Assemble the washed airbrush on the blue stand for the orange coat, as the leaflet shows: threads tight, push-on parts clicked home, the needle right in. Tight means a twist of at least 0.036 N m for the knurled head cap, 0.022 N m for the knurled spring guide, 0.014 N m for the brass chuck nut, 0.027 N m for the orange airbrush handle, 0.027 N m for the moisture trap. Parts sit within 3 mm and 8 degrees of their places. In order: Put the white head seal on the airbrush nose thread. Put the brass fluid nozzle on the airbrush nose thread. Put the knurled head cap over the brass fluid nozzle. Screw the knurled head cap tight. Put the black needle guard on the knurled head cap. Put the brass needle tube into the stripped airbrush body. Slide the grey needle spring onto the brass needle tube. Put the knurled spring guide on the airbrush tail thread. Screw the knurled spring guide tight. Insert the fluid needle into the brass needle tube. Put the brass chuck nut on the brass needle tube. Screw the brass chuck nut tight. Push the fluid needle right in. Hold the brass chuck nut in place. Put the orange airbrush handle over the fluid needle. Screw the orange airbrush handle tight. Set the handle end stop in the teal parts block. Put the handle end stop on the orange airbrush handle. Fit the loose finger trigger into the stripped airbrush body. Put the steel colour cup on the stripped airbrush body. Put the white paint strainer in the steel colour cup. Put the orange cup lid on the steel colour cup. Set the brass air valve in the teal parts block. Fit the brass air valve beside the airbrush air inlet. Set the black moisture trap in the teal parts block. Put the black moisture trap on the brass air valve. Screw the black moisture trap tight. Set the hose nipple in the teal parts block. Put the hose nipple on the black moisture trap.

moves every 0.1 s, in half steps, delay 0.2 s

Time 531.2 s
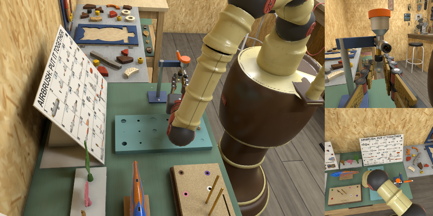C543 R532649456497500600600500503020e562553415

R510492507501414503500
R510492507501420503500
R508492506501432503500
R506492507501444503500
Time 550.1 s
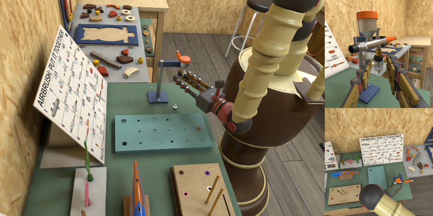C543 R534649456443500582582500557034e581545409

R494498504500592500500
R496496505500578500500
R499496506500560500500
R499496506500544500484
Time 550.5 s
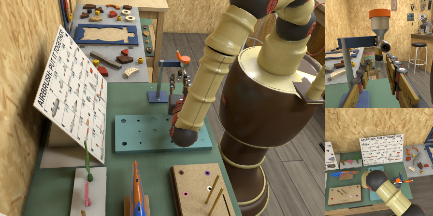C543 R532649455508500600600500492034e560554415

R503494504502524501500
hold
R504496502
R501498503500500500500
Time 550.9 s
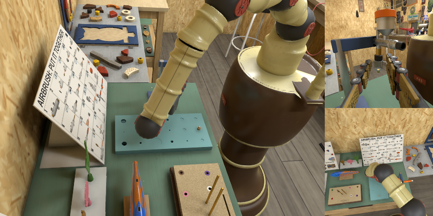C543 R531649456540500592592500460034e550559423

hold
hold
R501498503500500500496
hold
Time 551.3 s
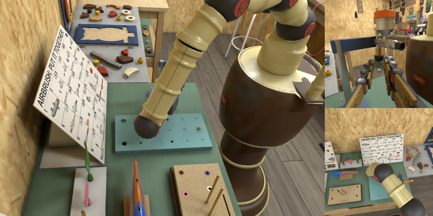C543 R531649456540500592592500460020e549559423

hold
R501496503500498500500
R503496504500488500500
R504496502498474499500
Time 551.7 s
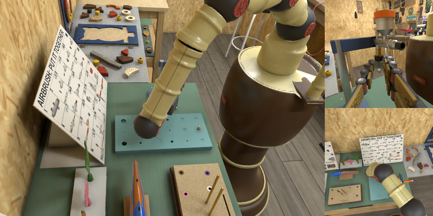C543 R531649456540500591591500460020e549560423

R505496503498460499500
R508494502497450501500
R510494502500438500500
R510492502500426500500
